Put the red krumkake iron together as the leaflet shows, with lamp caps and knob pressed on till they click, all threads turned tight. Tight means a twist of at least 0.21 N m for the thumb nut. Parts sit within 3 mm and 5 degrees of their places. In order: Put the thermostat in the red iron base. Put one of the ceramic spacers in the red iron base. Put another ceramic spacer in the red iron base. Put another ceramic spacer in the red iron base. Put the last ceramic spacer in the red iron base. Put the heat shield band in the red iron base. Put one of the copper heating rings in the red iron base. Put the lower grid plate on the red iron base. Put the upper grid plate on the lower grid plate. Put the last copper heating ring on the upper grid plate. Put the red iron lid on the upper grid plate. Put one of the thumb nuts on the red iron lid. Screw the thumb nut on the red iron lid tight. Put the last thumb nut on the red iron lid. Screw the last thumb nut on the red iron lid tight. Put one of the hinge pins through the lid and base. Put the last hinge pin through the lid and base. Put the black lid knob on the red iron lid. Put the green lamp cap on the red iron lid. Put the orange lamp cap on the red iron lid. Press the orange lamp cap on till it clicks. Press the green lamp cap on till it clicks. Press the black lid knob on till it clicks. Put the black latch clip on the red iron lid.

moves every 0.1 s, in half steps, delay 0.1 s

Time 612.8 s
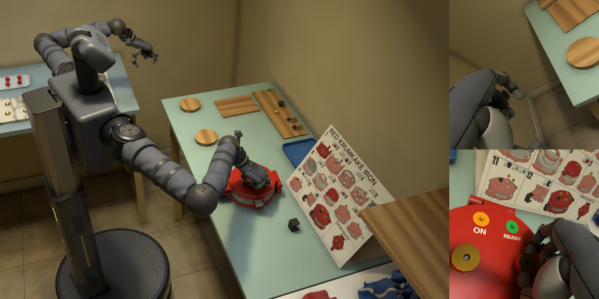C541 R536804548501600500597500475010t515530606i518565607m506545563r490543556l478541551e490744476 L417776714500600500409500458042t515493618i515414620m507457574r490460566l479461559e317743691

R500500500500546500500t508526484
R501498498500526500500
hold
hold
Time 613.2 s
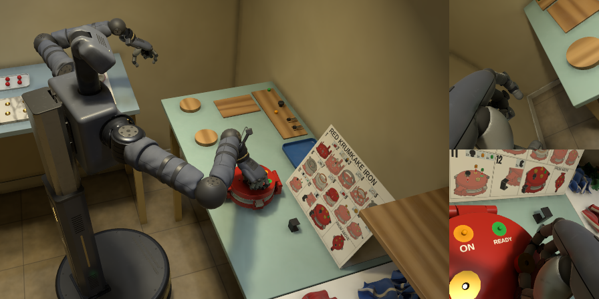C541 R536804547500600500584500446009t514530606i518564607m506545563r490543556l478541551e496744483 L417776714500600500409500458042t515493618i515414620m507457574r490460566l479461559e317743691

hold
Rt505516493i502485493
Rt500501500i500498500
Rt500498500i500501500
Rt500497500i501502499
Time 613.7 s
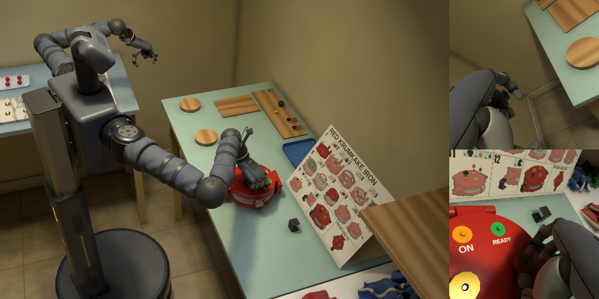C541 R536803547500600500584500445011t513529607i518566608m506545563r490543556l478541551e496744483 L416776714500600500409500458042t515493618i515414620m507457574r490460566l479461559e317743691

Rt500496499i500502499
Rt500496500i500502499
Rt500497499i500502500
Rt500499499i500501500
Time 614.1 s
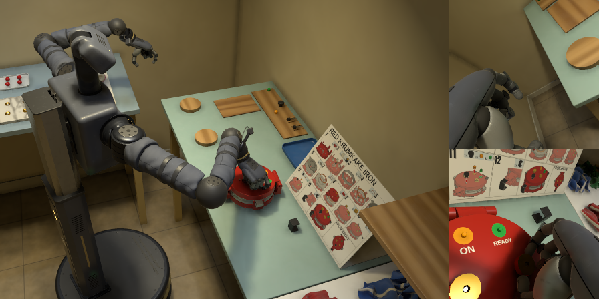C541 R537803548500600500584500445017t513524607i518568607m506545563r490543556l478541551e496744483 L417776714500600500409500458042t515493618i515414620m507457574r490460566l479461559e317743691

Rt502500500i500501501m500499505r500499502l501498502
Rt503500500i499501501m500500506r500498506l500498505
Rm500500507r500498504l501498505
Rt502500500m500500506r500497504l500499503
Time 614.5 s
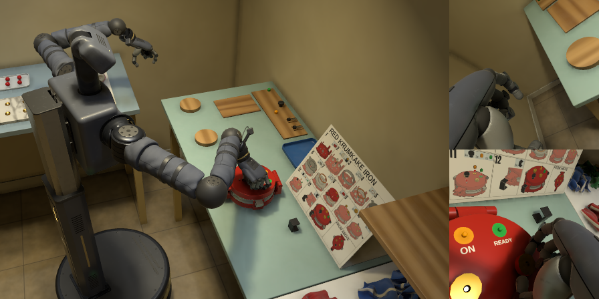C541 R537803548500600500584500445018t515524606i517569608m506544568r490541560l478539554e496744483 L417776714500600500409500458042t515493618i515414620m507457574r490460566l479461559e317743691

Rm500499505r500498503l500500502
Rr500499503l500500502
R499500502m500500502r500500502
Rt501505500i501495500r500501503l501500503
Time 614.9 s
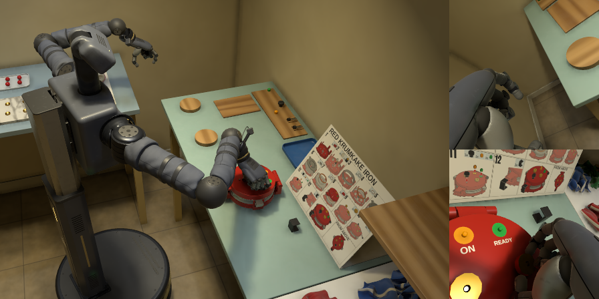C541 R536803548500600500584500445017t516524606i517569608m506543574r490539564l478539558e496744484 L417776714500600500409500458042t515493618i515414620m507457574r490460566l479461559e317743691

hold
Ri501495500
Rt500501499i500496498
Rt501512495i502486493m500500498r500500498l500500498
Rt502522489i504478486m500500497r500500497
R498500499500508500500t503526486i505475484m500500497l501500497
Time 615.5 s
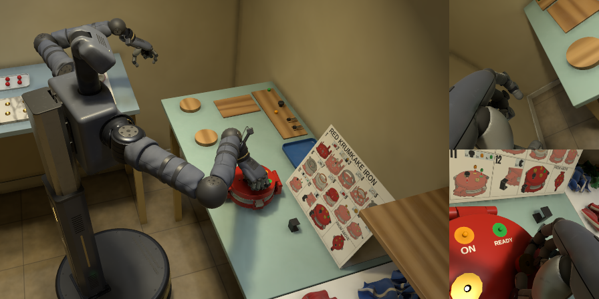C541 R537804548500600500584500445012t517528606i517565607m506544574r490540566l479539559e496744484 L417776714500600500409500458042t515493618i515414620m507457574r490460566l479461559e317743691

R498500499500526500500m500500497r500500497l501501497
R500498500500540500500t503527486i504475484m500500497r500500497
R500498500500546500500m500500497l500500498
R500498500500548500500i504475484m500500497r500500497l500500498
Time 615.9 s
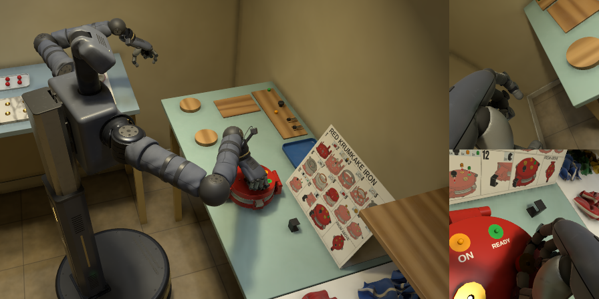C541 R536804548500600500571500429009t514530606i519564607m506544569r490540561l479540555e500745489 L417776714500600500409500458042t515493618i515414620m507457574r490460566l479461559e317743691

R499500497500548500500
R499500497500538500500t509526484m500500497r500501497l500501498
R498498499497520501500
Rt512527484i504476485m500500497l500501498
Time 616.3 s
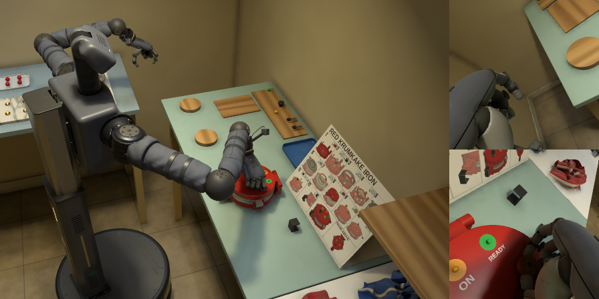C541 R537804548500600501548500412009t510530606i519563607m506544566r490540559l479540554e502747494 L417776714500600500409500458042t515493618i515414620m507457574r490460566l479461559e317743691

R499500497500502500500m500501498r499501498
hold
hold
R499500497t508516492i502485492
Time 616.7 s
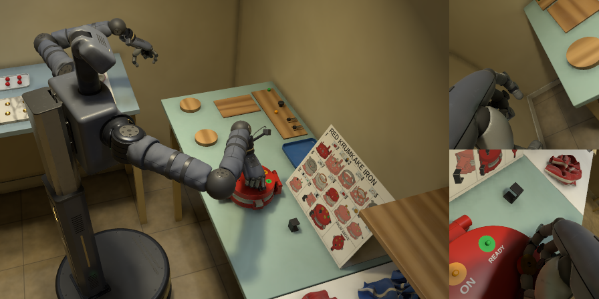C541 R536804548500600500546500411009t510530606i519563607m506545564r490541557l478541552e503747495 L417776714500600500409500458042t515493618i515414620m507457574r490460566l479461559e317743691

Rt500502500i500498500r500500501
Rt500499500i500501500m500499500
Rt499497500i499502500
Rt500496500i500502499
Rt500496500i500503499
Rt500496500
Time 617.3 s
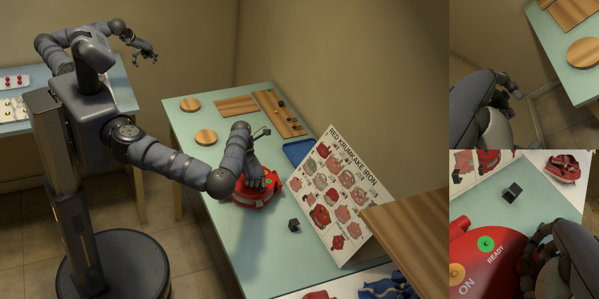C541 R536803548500600500545500411013t509527607i519567608m506544563r490541557l478541552e503747495 L417776714500600500409500458042t515493618i515414620m507457574r490460566l479461559e317743691

Rt500498499m500500501l500500501
Rt504500499i499501500m500500505r500498503l501498502
Rt506501500m500500506r500499506l501498505
Ri498501501m500500506l500500504
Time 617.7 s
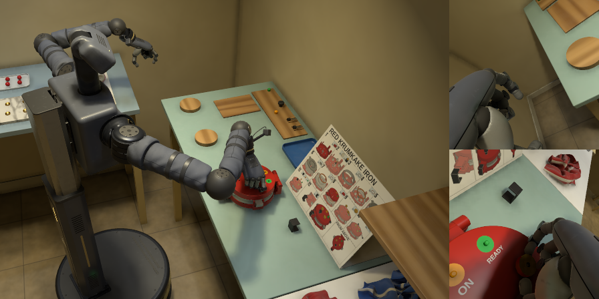C541 R536804548500600500545500411018t510524606i519569607m506544565r490541558l478540553e503747494 L417776714500600500409500458042t515493618i515414620m507457574r490460566l479461559e317743691

Rt504500500m500500506r500500503l500500503
Rr500500502l500500502
R498500499r500500502l501499503
R495500502m500500501r500500502l500500502
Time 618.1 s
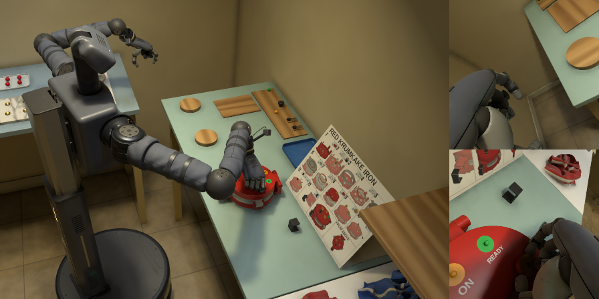C541 R536804548500600500546500411018t516524606i517570608m506543573r490540564l478539557e503747494 L417776714500600500409500458042t515493618i515414620m507457574r490460566l479461559e317743691

R495500502t501505500i500495500m500500501r500500502l500500502
Ri501495500
Ri501495500
Rt500499500i500499499
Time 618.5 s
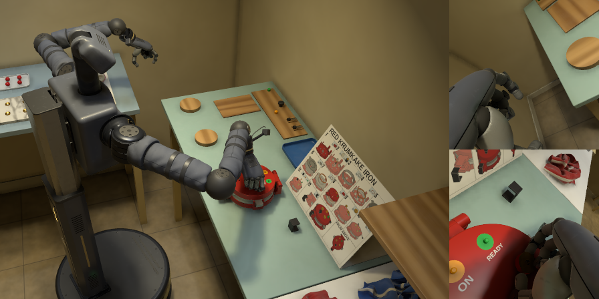C541 R536804548500600500545500411013t517528607i517567608m506543574r490540566l478539560e503747495 L417776714500600500409500458042t515493618i515414620m507457574r490460566l479461559e317743691

Rt500501499i500495498m500500499r500500499l501500499
R499500502t500506497i501491496m500500497r500500497l501500497
Rt501510496i502488495
Rm500500497r500500497
Rt501511496i502488495m500500497r500500497l501501497
R504498501m500500497
Rm500500497r500500497
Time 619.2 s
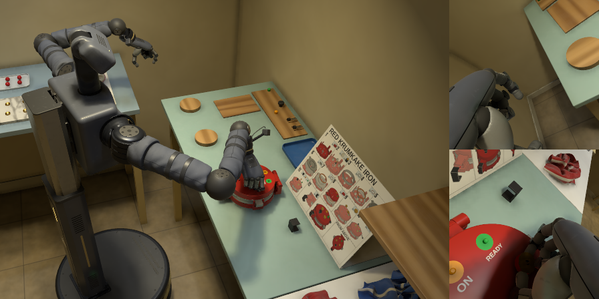C541 R536804548500600500545500411011t517529606i517565608m506544570r490540562l479540556e503747495 L417776714500600500409500458042t515493618i515414620m507457574r490460566l479461559e317743691

Rm500500497r500501497l500500498
Rt501506498i501493497m500500499r500500499l500500499
Rt500501500i500499500m500500501r500500501l500500501
Rt500499500i500501500m500500502
Rt500497500i500502500
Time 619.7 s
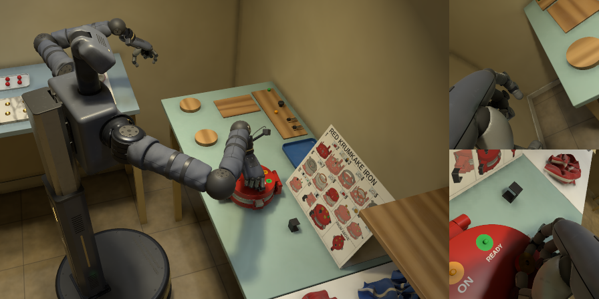C541 R536803548500600500546500411012t517528607i517567608m506544568r490540560l479540555e503747495 L417776714500600500409500458042t515493618i515414620m507457574r490460566l479461559e317743691

Rt500496499i500502499
hold
R501500498t500499500
Ri500501500m500500502r500500502l500500501
Rm500500504r500500503l500499502
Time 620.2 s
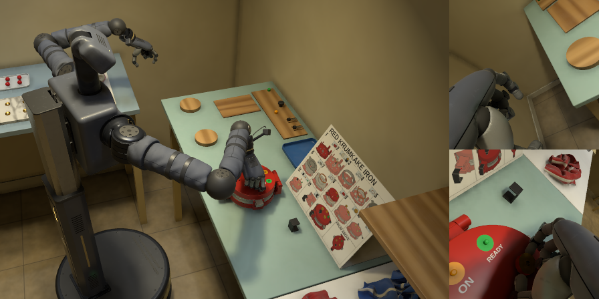C541 R536803548500600500546500411017t517524606i517569608m506544569r490540561l479540555e503747495 L417776714500600500409500458042t515493618i515414620m507457574r490460566l479461559e317743691

Rm500500504r500501503l500499503
Rm500500503r500500502
Rm500500502r500500502
Rr500500502l500500502
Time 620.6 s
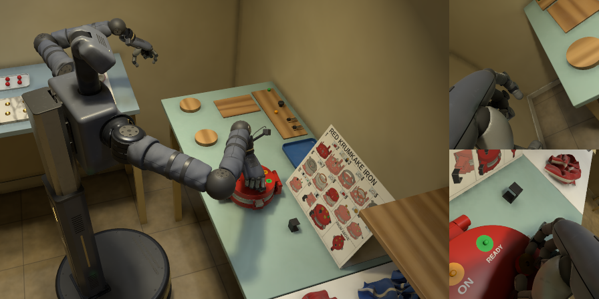C541 R536804548500600500546500411017t517525606i517569608m506543574r490540565l478539558e503747495 L417776714500600500409500458042t515493618i515414620m507457574r490460566l479461559e317743691

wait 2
R499500502t500505500i500495500
hold
Ri500495500
Rt500502499i500496498
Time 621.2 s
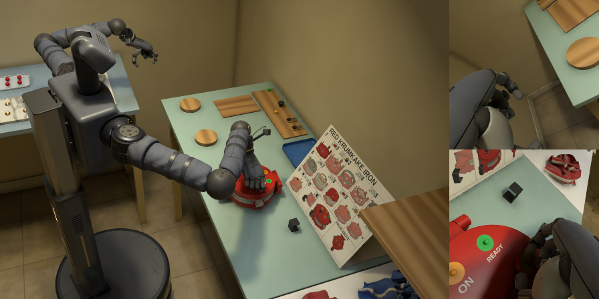C541 R536804548500600500546500411013t517527606i517567608m506543574r490540566l478539560e503747495 L417776714500600500409500458042t515493618i515414620m507457574r490460566l479461559e317743691

Rt501513495i502486493m500500498r500500498l501500498
Rt503523488i505478486m500500497r500500497
R500498500500508500500t503526486i505475484m500500497l501501497
R500498500501526498500t503526485i505475484m500500497r500500497e508490514
R500498500501542498500t503527485m500500497r500500497l501500497e513478527
R499498502500548500500m500500497l500500498e515472529
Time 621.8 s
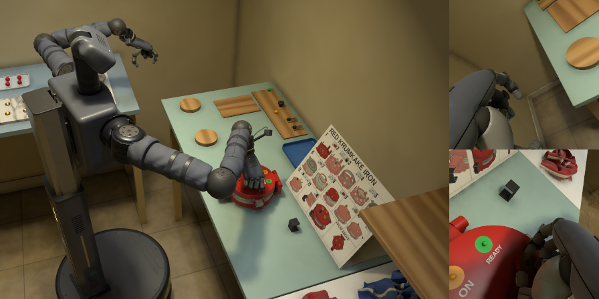C541 R536804548500600500538500407010t517529606i518564607m506543570r490540563l479540557e504746496 L417776714500600500409500458042t515493618i515414620m507457574r490460566l479461559e317743691

R500498500499538502500m500500497r500500497l500500498
R500498500500520500500m500500497l500500498
Rm500500497r500501497l500501498e502494505
hold
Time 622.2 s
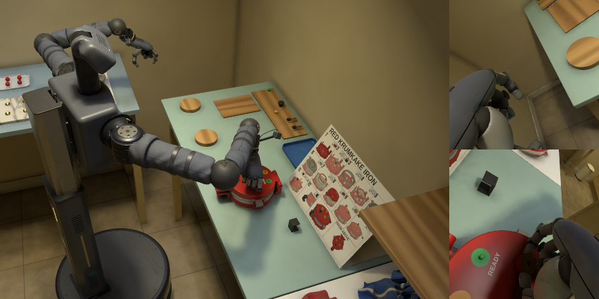C541 R536804549500600500513500401008t512531606i519565607m506544567r491540559l479540554e506743501 L417776714500600500409500458042t515493618i515414620m507457574r490460566l479461559e317743691

Rt509526485m500501498r499501498l500501498
hold
hold
Rt510526484i504475485m500501499r500501499l500501499
R498498499
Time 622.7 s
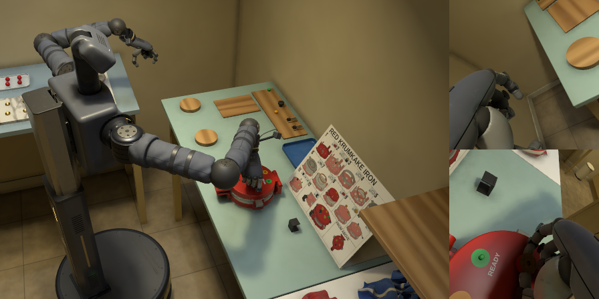C541 R536804549501600500512500401009t513531606i519565607m506545564r490541557l478541552e506742501 L417776714500600500409500458042t515493618i515414620m507457574r490460566l479461559e317743691

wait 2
Rt508522489i504479489r500501500
Rt503509497i501491497
Rt500499500i500500501r500499500
Rt500498500i500501500r500499500
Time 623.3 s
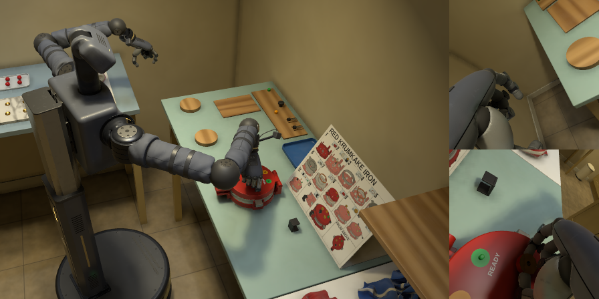C541 R536804548501600500513500401010t513530606i518565608m506545563r490543556l478542551e506742501 L417776714500600500409500458042t515493618i515414620m507457574r490460566l479461559e317743691

Rt500497500i500502499
Rt500496501i500503499
Rt500497500
Rt500498499
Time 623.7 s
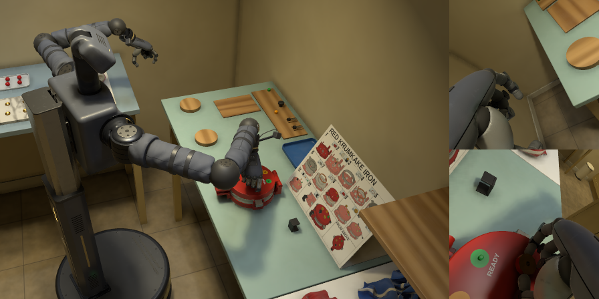C541 R536803548501600500512500401016t512526607i518568607m506545563r490542556l478542551e506742501 L417776714500600500409500458042t515493618i515414620m507457574r490460566l479461559e317743691

Rt502499499m500499504r500500503l500499503
Rt503500499i499500500m500498507r500499503
Rt503500500m500498507r500499507l501498506
Rt503500500m500500506l500499503
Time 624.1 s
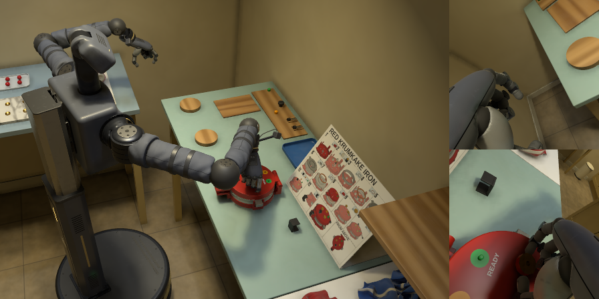C541 R536803548501600500512500401017t514524606i518569607m506544567r490541558l478541553e506742501 L417776714500600500409500458042t515493618i515414620m507457574r490460566l479461559e317743691

Rm500500505l500500503
R500498500t501498500i500502500r500500502l500500502
R500484500r500500502e501486498
R501470498i500502500e499470497 Le500500500
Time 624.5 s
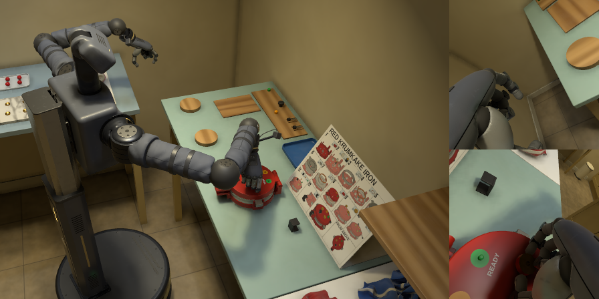C541 R536803548501600500512500401017t517524606i517569607m506543574r490541564l478540557e506742501 L417776714500600500409500458042t515493618i515414620m507457574r490460566l479461559e317743691

R499458497r500500502l500500501e498460499
R498452499e497454501
R500456500e496460499
R500468500l501499501e497472501
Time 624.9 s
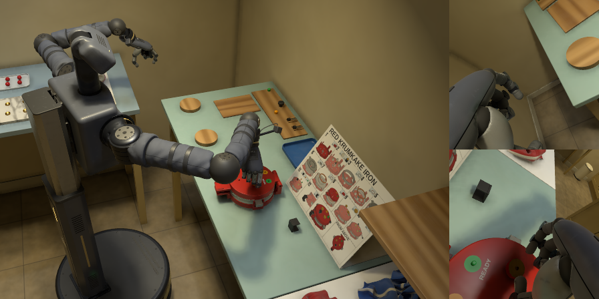C541 R536795548501600500512500401020t517522606i517571607m506543574r490540566l478540559e505734501 L417776714500600500409500458042t515493618i515414620m507457574r490460566l479461559e317743691

R500484500e499486502
hold
hold
hold
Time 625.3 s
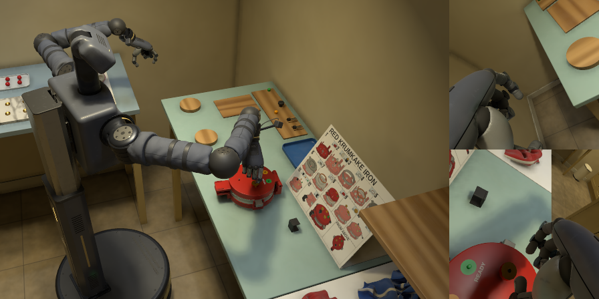C541 R536791548501600500512500401020t517522606i517571607m506543574r490540566l479539560e505730501 L417776714500600500409500458042t515493618i515414620m507457574r490460566l479461559e317743691

hold
hold
hold
R502500501
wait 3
B502500503
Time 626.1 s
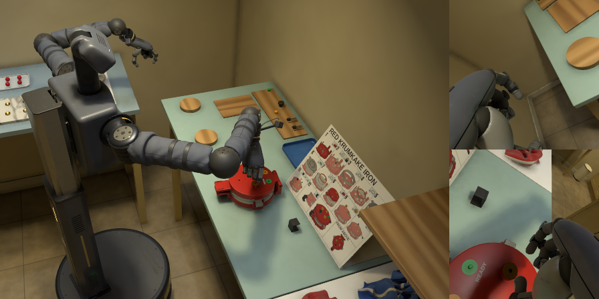C541 R536791548501600500512500401020t517522606i517571607m506543574r490540566l479539560e505731501 L417776714500600500409500458042t515493618i515414620m507457574r490460566l479461559e317743691

B510500515
B522501532
R503502508 L502504505 B534501549
L502506510 B542502560
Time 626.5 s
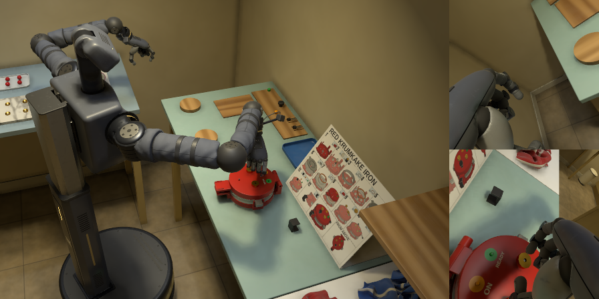C541 R541791561501600501518501402020t517522606i517571607m506543574r490540566l479539560e511731509 L412775719500600501412501452042t515493618i515414620m507457574r490460566l479461559e315743690

B546503566
B546503566
R496498500 B542502558
B534502547
